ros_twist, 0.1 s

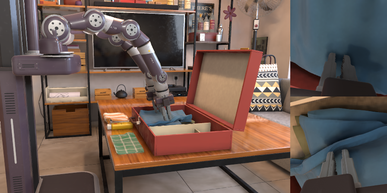R 582 -92 81, 22 4 -97, -97 3 -22, 14. L 584 82 79, 21 -5 -98, -98 2 -21, 14. Base. Camera 171 -1273 423, 24 95 -18, 97 -24 0

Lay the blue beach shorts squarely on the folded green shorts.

right_twist: {linear: {x: -0.002, y: 0.001, z: -0.003}, angular: {x: 0.00, y: 0.00, z: 0.00}}
right_gripper: {position: 0.014}
left_twist: {linear: {x: 0.000, y: 0.000, z: 0.000}, angular: {x: 0.00, y: 0.00, z: 0.00}}
left_gripper: {position: 0.014}
cmd_vel: {linear: {x: 0.000, y: 0.000}, angular: {z: 0.00}}
